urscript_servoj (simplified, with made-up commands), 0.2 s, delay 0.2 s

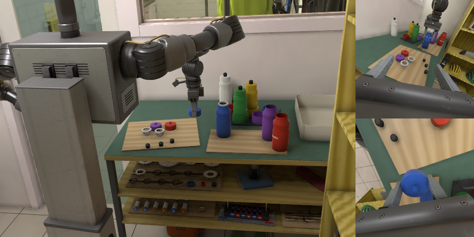R joints 97 38 -120 104 -64 0 -124, 500 -293 148, 0 0 -100, 99 15 0, 56. L joints 51 57 -117 132 34 -8 -143, 379 113 201, 50 -85 -18, -86 -51 -1, 95. Torso joints 927. Base. Camera -1026 -658 830, 87 26 -41, 25 -97 -7
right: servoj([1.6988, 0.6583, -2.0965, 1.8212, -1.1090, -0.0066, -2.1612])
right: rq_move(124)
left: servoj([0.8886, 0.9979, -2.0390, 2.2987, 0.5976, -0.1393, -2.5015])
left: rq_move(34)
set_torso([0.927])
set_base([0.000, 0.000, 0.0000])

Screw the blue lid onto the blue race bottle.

right: servoj([1.8537, 0.7770, -2.1935, 1.6347, -1.1392, 0.1828, -2.6611])
right: rq_move(146)
left: servoj([0.8899, 0.9977, -2.0386, 2.2993, 0.5965, -0.1416, -2.5001])
set_base([0.000, 0.000, 0.0001])
